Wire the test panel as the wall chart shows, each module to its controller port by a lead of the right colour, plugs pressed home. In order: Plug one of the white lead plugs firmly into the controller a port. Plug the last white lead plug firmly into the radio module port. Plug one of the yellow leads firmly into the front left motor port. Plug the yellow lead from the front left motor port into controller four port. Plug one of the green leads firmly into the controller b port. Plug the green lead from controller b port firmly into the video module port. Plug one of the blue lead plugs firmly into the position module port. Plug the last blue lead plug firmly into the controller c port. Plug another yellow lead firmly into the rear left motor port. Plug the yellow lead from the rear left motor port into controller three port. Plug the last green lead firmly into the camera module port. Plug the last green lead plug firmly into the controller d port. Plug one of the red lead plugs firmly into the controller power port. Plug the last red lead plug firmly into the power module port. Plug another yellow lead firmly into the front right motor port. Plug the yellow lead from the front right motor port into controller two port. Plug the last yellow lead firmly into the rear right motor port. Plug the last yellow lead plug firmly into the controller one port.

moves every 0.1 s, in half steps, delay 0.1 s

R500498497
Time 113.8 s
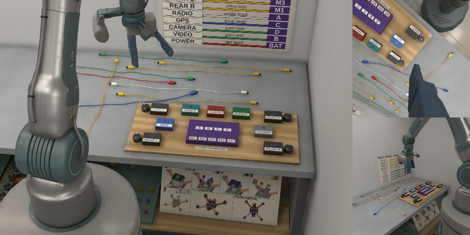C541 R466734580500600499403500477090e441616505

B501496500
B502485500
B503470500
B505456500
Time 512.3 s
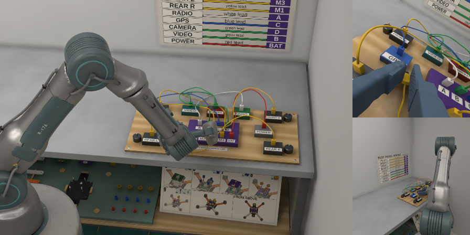C541 R492788572494553585599491513011e444677504

R524474491451508495500
R522480491451510495500
R518482493455510496500
R516484492458508496500
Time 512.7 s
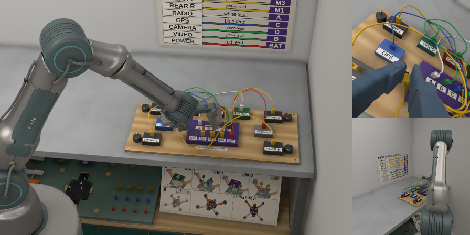C541 R497783571500578562599492510011e432669506

R514488491458508496500
R512490491458508499500
R512490491456508499500
R513492490454508498500
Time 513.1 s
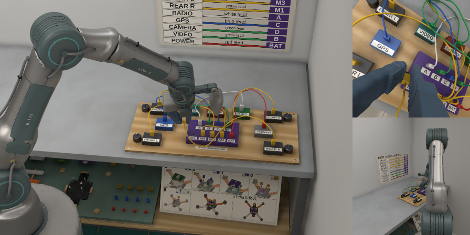C541 R500781569504593535599493507011e427667511

R514494488453508499500
R514498488453510499500
R516512489458510499500
R514526491468510499500
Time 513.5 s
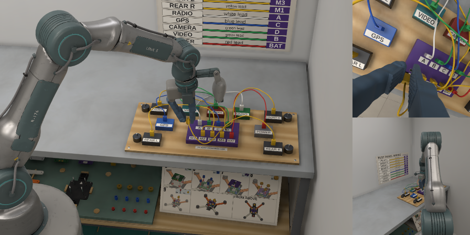C541 R504780568507600502600493503011e428671519

R513534492484506501500
R511530496494502501500
R505518496
hold
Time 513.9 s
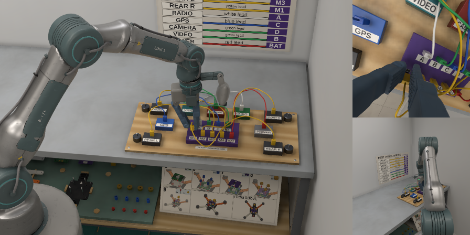C541 R507787567506599490600494500011e434677526

hold
hold
hold
R501502496
R503508492503502500500
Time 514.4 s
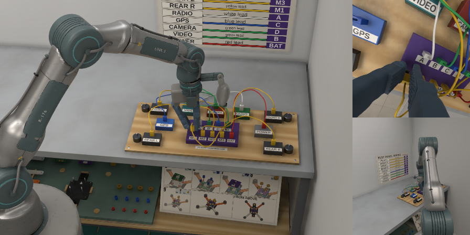C541 R507788567506599490600494500011e434677526

R503510492
R501508496
R500506497
R500506497
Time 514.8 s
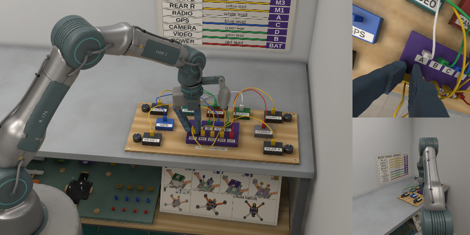C541 R507790566506599491600494499011e435678526

R500504497
R500504497
hold
R497504498
R497506498
hold
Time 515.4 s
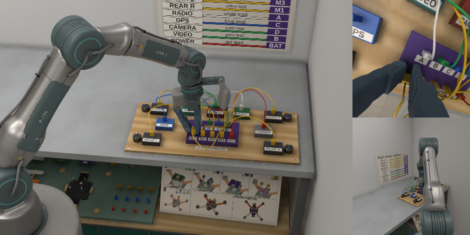C541 R507790566506599491600494499010e435678526

hold
R498498496496500499500
R498494493493500500500
R498494493493500500500
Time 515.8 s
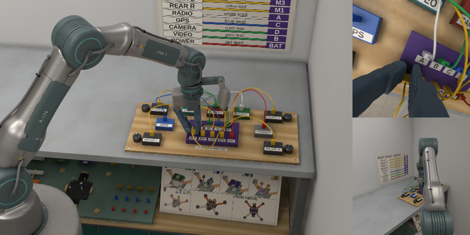C541 R507791566507599489600493499010e435678526

R499496494
R499500494
R499502494
R499504494
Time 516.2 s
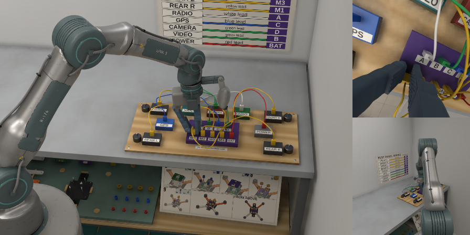C541 R507791566507599487600493499010e435679527

R500504493
R499504494
R499504494500498500500
hold
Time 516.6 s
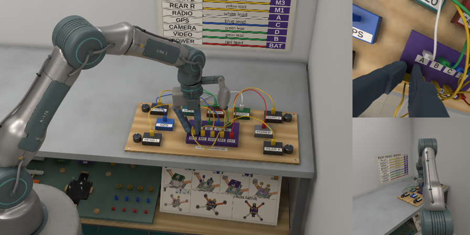C541 R507791566506599487600493499010e436679527

R499506494
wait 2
R500506497500494500500
R500506497500492500500
R500508497501504498500
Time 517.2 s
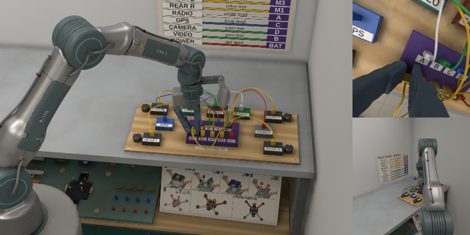C541 R507791566506599487600494502010e436679527

R501508496503514500500
R500508497503508500500
R500506497500496500500
R498502499
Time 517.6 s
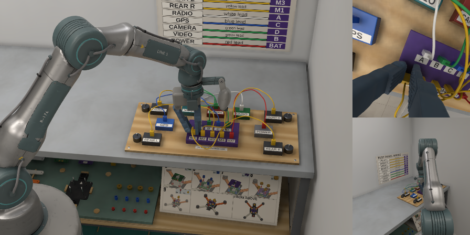C541 R507791566506599488600494497010e436679527

R498498499500496500511
hold
R498496499
hold
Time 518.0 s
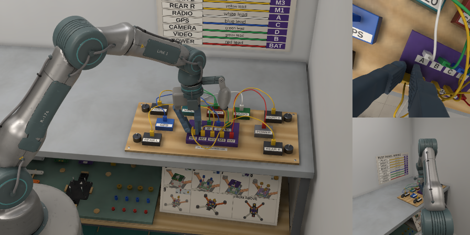C541 R507791566506599487600494499017e436679527

hold
R501496498
R504496498503500500500
R502494497511504498500
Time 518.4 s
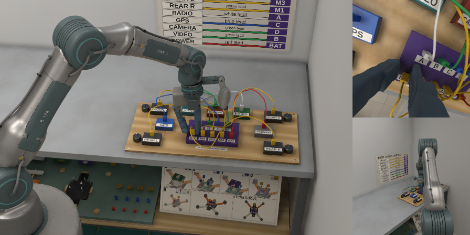C541 R508791566506599488600494499021e436679527

R500492497521506498500
R500490497527506498500
R500492497528508499500
R500492497527508501500
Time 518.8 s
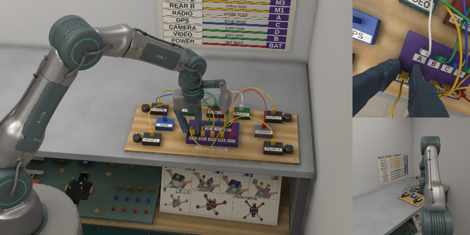C541 R508790566507600503600493494021e434676523

R500492497526508499500
R497494498516504499500
R494496498
hold
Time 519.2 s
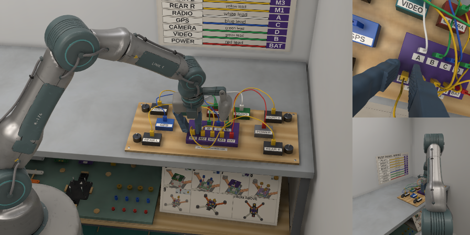C541 R508789566507598517599495489021e433673517

hold
R498496499500500500478
hold
hold
hold
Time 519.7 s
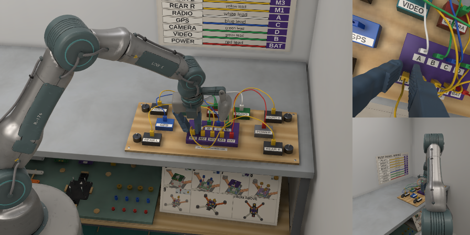C541 R508789566507598517599495489012e433673517

hold
hold
R498500499492500501500
R499500502480500503500
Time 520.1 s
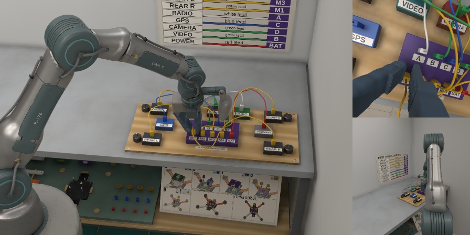C541 R508789566507598517599494489011e433673517

R499502502478500503500
R499502502482500501500
R500504500
R498508499500500500500
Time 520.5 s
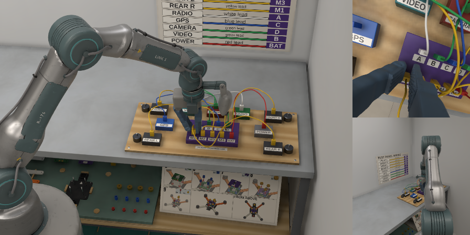C541 R508789566506600502599494490011e434676522

R498518499
R498530499504500501500
R500534500
R501538498503500500500
